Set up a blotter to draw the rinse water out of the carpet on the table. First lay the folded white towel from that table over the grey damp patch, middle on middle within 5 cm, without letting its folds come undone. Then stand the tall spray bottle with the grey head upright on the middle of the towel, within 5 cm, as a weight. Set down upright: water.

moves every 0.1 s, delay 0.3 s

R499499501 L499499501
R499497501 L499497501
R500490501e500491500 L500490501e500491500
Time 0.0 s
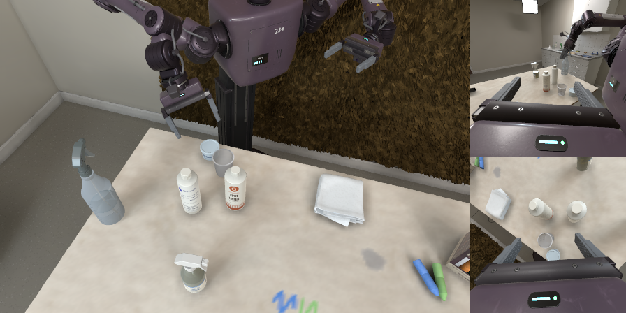C550 R474659406534591475408526469110e409601489 L582641459423507437437509577110e627627584

R500482501e500483499 L500483501e500483500
R499480501e500480499 L499480502e500480500
R499484501e499481499 L499483502e501481499
R500490501e499488499 L500490501e501488499
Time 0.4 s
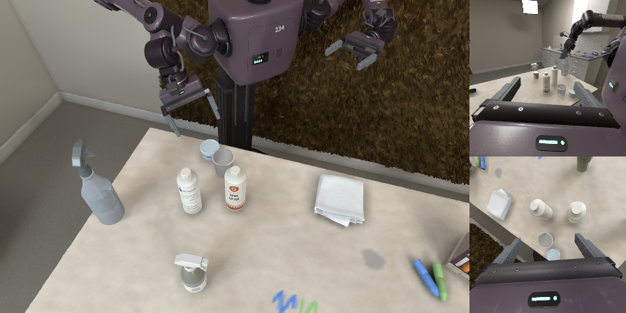C550 R474655406534591475408526469110e409597489 L582637459423507437437509577110e627624584

hold
hold
R499499501 L499499501
hold
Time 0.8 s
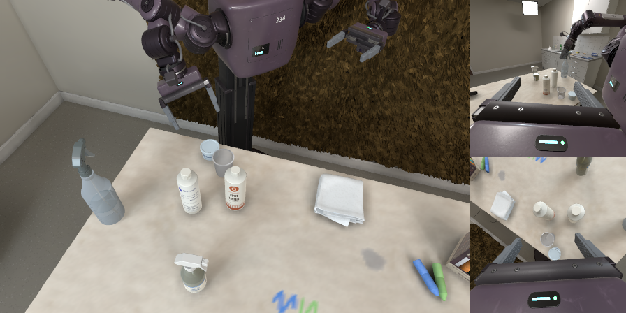C550 R474650406534591475408526469110e409592489 L582632459423507437437509577110e627618584

R499499502500500500495
R502500502501500499500
R506502501502501497490e494508491
R514505501504502493500e491514485
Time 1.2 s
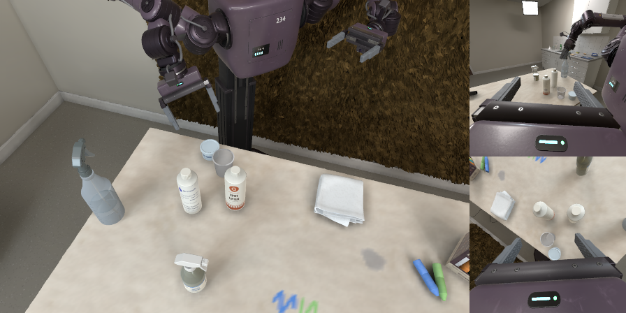C550 R474650406534591475408526469110e409592489 L582632459423507437437509577110e627618584

R521508502506504490489
R526511502508505488500
R530511503509505487495
R532512503510506487500
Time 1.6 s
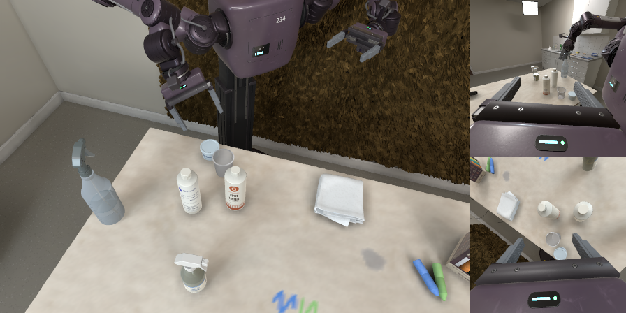C550 R482653407544588480411539476095e406597484 L582632459423507437437509577110e627618584

R533513503511507487496
R534513503511508487500
R534513503510508488495
R535514503510508489500
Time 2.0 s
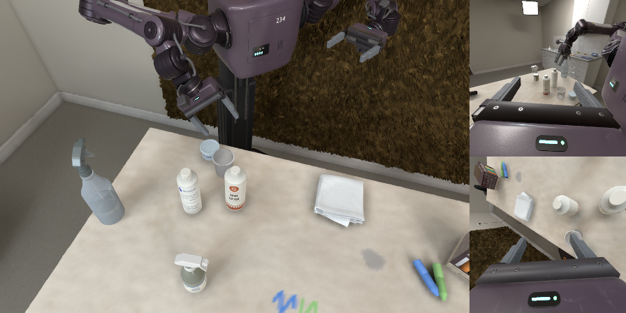C550 R495659407557581488418556490086e402606473 L582632459423507437437509577110e627618584

R536515503511509490495
R537515503511510490500
R537516503510511491495
R538517503510512492500
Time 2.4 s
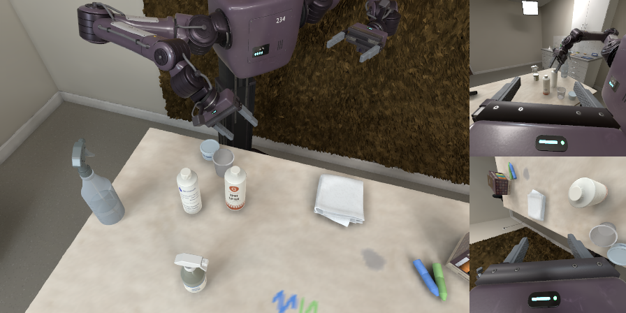C550 R513666408570571493431571514076e402615461 L582632459423507437437509577110e627618584

R539517503510512492495
R539518503509513493500
R540519502509514494495
R540520502508515495500
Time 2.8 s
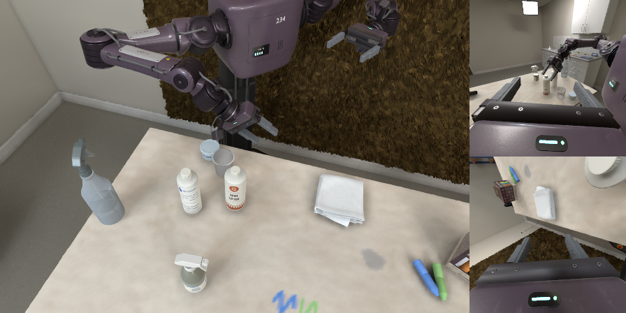C550 R530674409577562490445575537066e406627447 L582632459423507437437509577110e627618584

R540520502507515496495
R540521502507516496500
R539521502506517497500
R539521502505517497500
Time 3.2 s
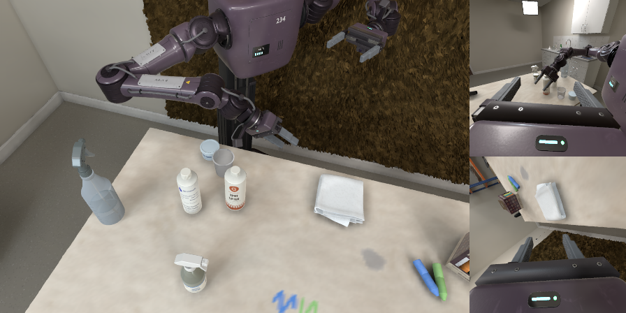C550 R546682409579559482459573555056e418647434 L582632459423507437437509577110e627618584

R538521502504517498500e545537488
R537521502503517499500
R537520501501518498500
R536521502500518499500
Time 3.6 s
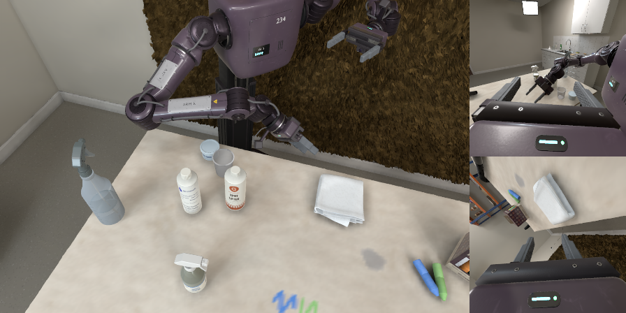C550 R567693409574557465481568571056e436666426 L582632459423507437437509577110e627618584

R534521502500518500500e548516496
R532520502499517500500
R529518501498517500500
R522514500498513500500
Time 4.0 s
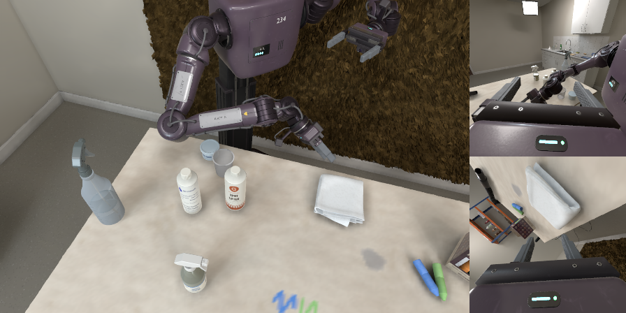C550 R581701410565557449499567574056e457678425 L582632459423507437437509577110e627618584

R514509500499509500500
R505504500499505500500
R500501500
hold
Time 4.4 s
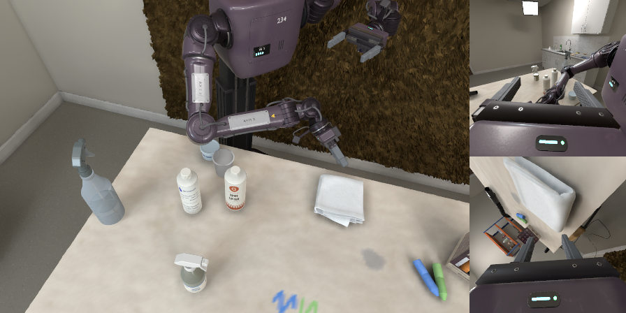C550 R592708410553556436514568572056e475675422 L583633459423507437437509577110e627618584

hold
hold
hold
hold
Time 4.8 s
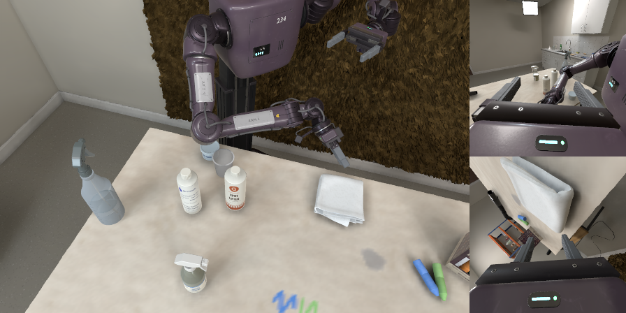C550 R593708410552556435515569571056e477674421 L582632459423507437437509577110e627618584

R498499501
hold
R498499501
hold
hold
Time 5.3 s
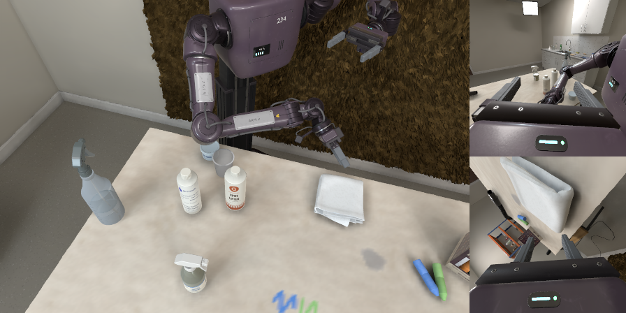C550 R593708410552556435515569571056e477675421 L583632459423507437437509577110e627618584

R498504499
R498510497
R498518495500501500500
R498524493
R498523491
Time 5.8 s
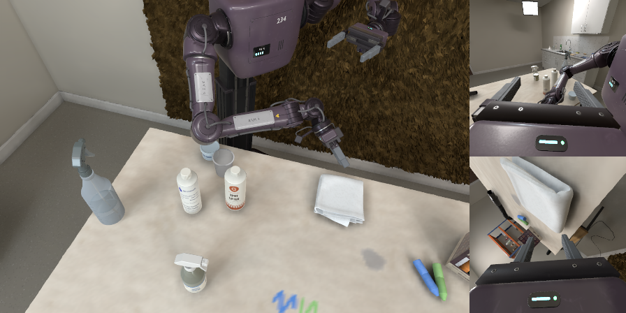C550 R592710410552556435515569571056e477674421 L582632460423507437437509577110e627618584

R497519490
R496511488
R495504486
R495500487
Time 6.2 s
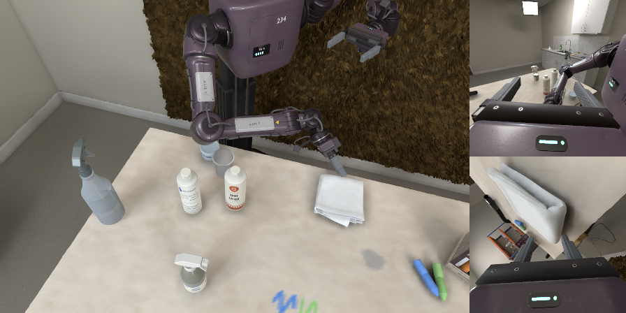C550 R592720406551556435515569571056e477673420 L583632459423507437437509577110e627618584

R496500489500500500460
R497499493500501500460
R498499497500501500460
hold
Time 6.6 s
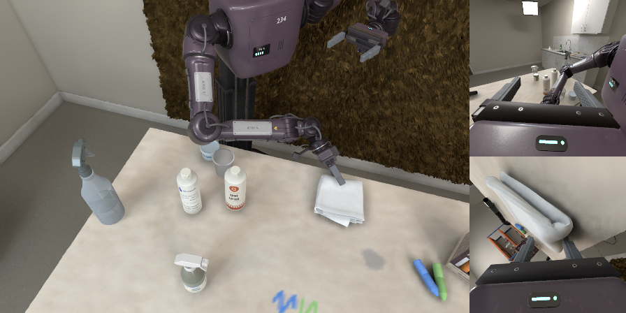C550 R591722400552556435515569571056e475674420 L582632460423507437437509577110e627618584

hold
R499499500500500499490
R499499500500500499490
R498499500500500500490
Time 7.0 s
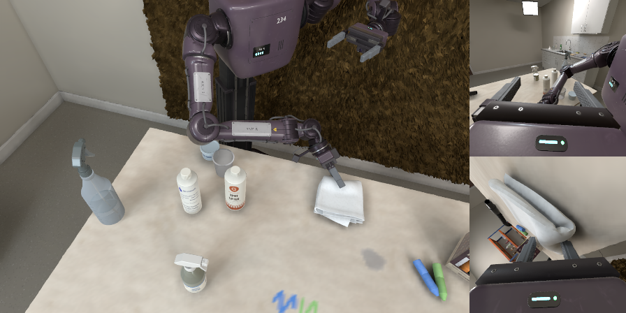C550 R590722399551556435516569571035e475674420 L583632459423507437437509577110e627618584

R499499501500500500490
R499499501500500500490
R499499501500499500490
R499499500500499500490
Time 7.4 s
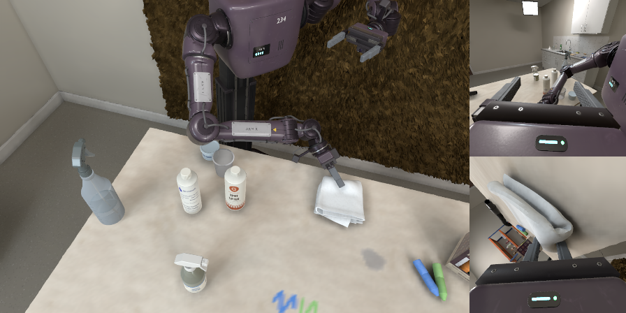C550 R590722399551556435516568571020e474674420 L582632459423507437437509577110e627618584

R498499500500500500490
R498500501499500500490
R499500501
R499499500500500500492
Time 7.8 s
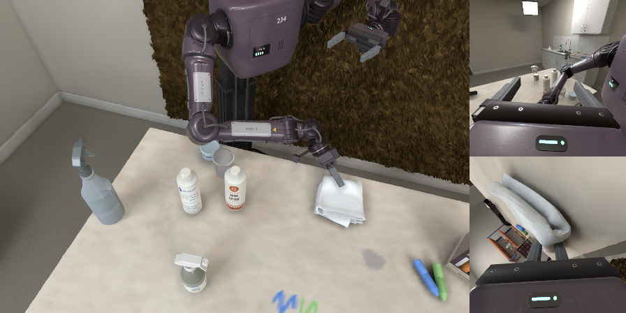C550 R590722399551556435516568571023e474674421 L582632459423507437437509577110e627618584

R499499500500500500491
R499499501500500500491
R499499501500500500491
R498499501500500500493
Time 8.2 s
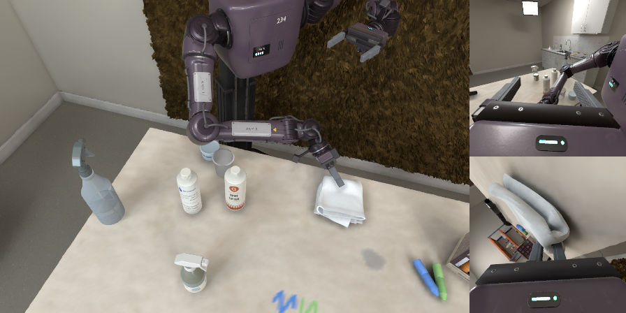C550 R590722399551556435516569571017e474674420 L582632459423507437437509577110e627618584

R498499500500500500493
R499499500500500500493
hold
hold
hold
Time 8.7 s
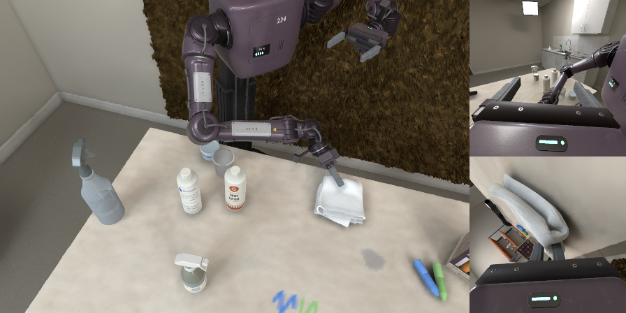C550 R590722399551556435516568571015e474674420 L582632459423507437437509577110e627618584

R499494499
R499486498
R499474495
R499464493
R500457490e498505503
R500455488
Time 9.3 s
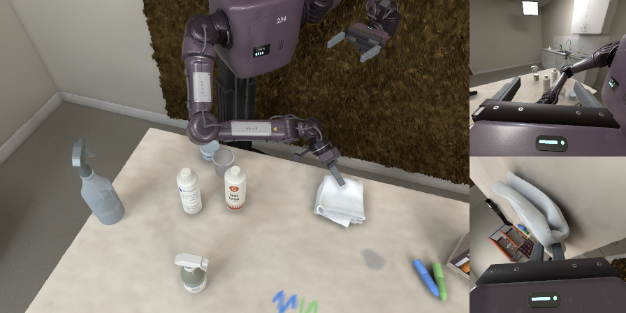C550 R591717398551556435516568571015e473674421 L583632459423507437437509577110e627618584

R501456487
R500461488
R499472490
R499483494
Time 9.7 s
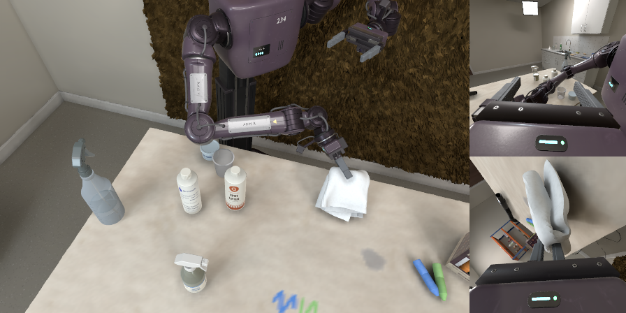C550 R591696393551556435516568571015e474678423 L582632459423507437437509577110e627618584

R499491497
hold
hold
hold
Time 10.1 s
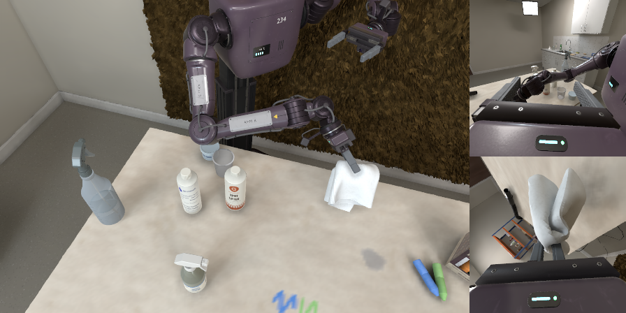C550 R591688389551556435516568571015e477680426 L583632459423507437437509577110e627618584

hold
hold
R498499501
hold
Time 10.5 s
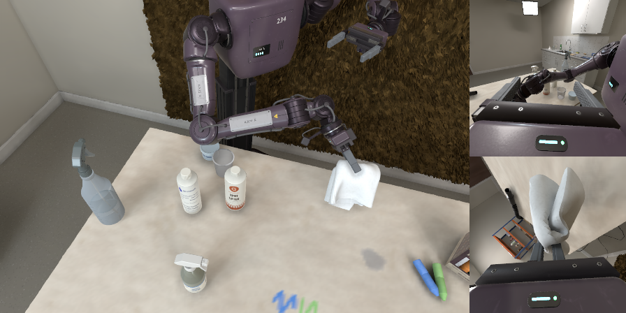C550 R591688389551556435516568571015e477680426 L582632459423507437437509577110e627618584

hold
hold
hold
hold
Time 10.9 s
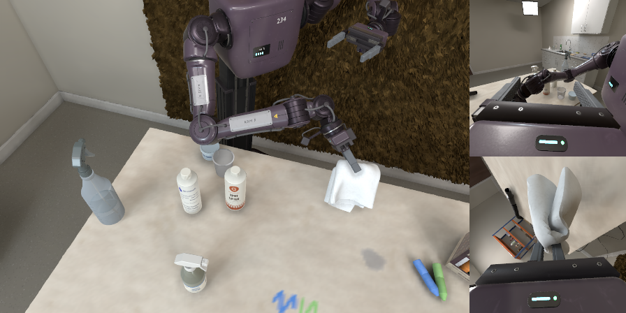C550 R591688389551556435516568571015e477680426 L582632459423507437437509577110e627618584

hold
hold
hold
hold
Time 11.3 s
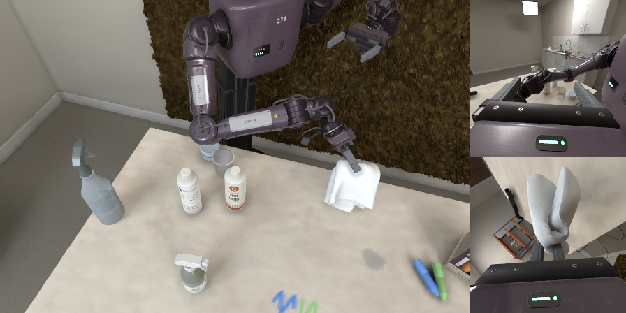C550 R591688389551556435516568571015e477680426 L582632459423507437437509577110e627618584

R500499493499499500500
R500499484
R501499471499500500500
R503499459498500501500
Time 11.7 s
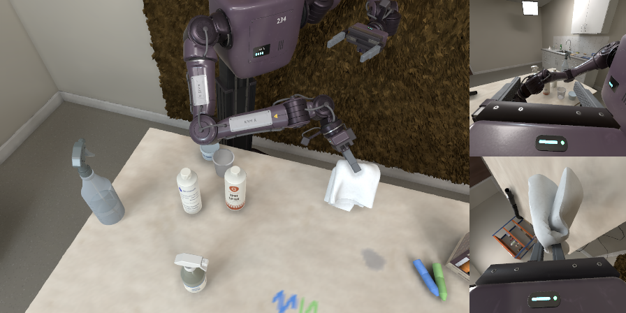C550 R592688388551555435516569571015e477680425 L582632460423507437437509577110e627618584

R503498451497500501500
R503498449497500500500
R503498449497500500500
R503498449497500500500
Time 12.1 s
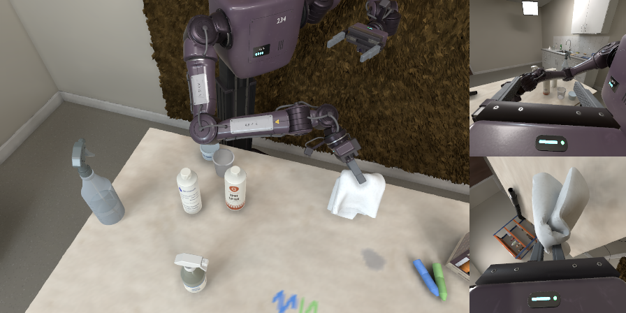C550 R593688374551555434515570570015e479676422 L582632459423507437437509577110e627618584

R503498449497500500500
R503498449497500501500e520477491
R504498449496500501500
R504498449
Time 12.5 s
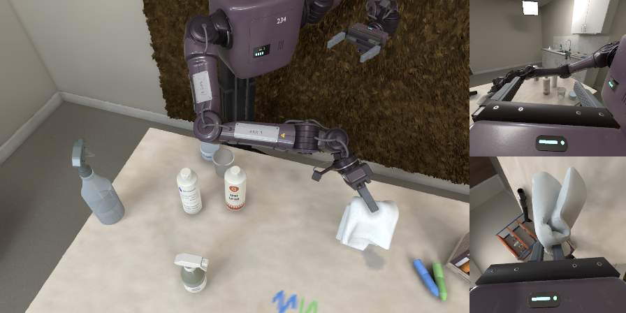C550 R595688350550553432516572567015e484669418 L582632459423507437437509577110e626618584

R503499457497499500500
R502498464497500500500
R501501472497500500500
R502511490
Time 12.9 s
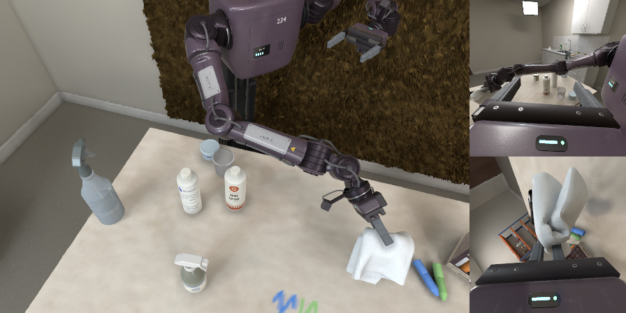C550 R597688328550551430515575565015e496658416 L583632459423507437437509577110e626618585

R503521507498500501500
R504522520
R504519529
R504517533
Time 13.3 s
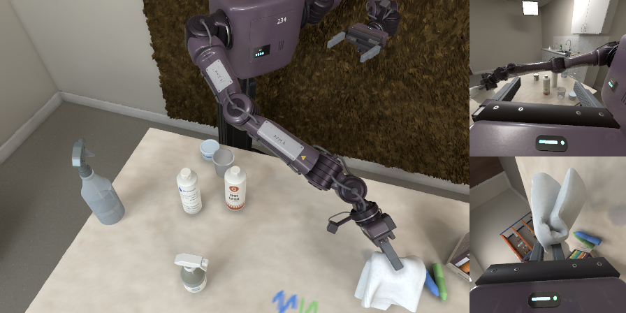C550 R599694319550550429514576563015e505655419 L583632459423507437437509577110e626618585

R505518533499500500500
R506520532
R506523530
R504524526
